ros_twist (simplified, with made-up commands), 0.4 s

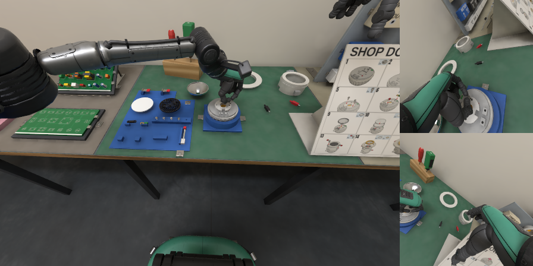R 542 -274 1101, 1 0 -100, 100 0 1, 96, tips 15 -12 123, 21 106 124, 4 106 125, -13 107 122, -28 104 102. L 592 -80 861, -3 -4 -100, -71 71 0, 0, tips 18 -35 106, 20 -54 108, 6 -43 67, -10 -41 59, -22 -41 54. Base. Head 3 37. Camera 192 4 1183, 62 4 -78, 4 -100 -1

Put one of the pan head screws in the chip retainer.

right_twist: {linear: {x: 0.000, y: 0.000, z: 0.000}, angular: {x: 0.00, y: 0.00, z: 0.00}}
right_gripper: {position: 0.096}
right_thumb: {thumb_x: 0.000, thumb_y: 0.000, thumb_z: 0.000}
right_index: {index_x: 0.000, index_y: 0.000, index_z: 0.000}
right_middle: {middle_x: 0.000, middle_y: 0.000, middle_z: 0.000}
right_ring: {ring_x: 0.000, ring_y: 0.000, ring_z: 0.000}
right_little: {little_x: 0.000, little_y: 0.000, little_z: 0.000}
left_twist: {linear: {x: 0.001, y: 0.003, z: -0.009}, angular: {x: -0.13, y: 0.14, z: 0.00}}
left_gripper: {position: 0.001}
left_thumb: {thumb_x: 0.000, thumb_y: 0.000, thumb_z: 0.000}
left_index: {index_x: 0.000, index_y: 0.000, index_z: 0.000}
left_middle: {middle_x: 0.000, middle_y: 0.000, middle_z: 0.000}
left_ring: {ring_x: 0.000, ring_y: 0.000, ring_z: 0.000}
left_little: {little_x: 0.000, little_y: 0.000, little_z: 0.000}
cmd_vel: {linear: {x: 0.000, y: 0.000}, angular: {z: 0.000}}
head: {pan: 0.00, tilt: 0.00}
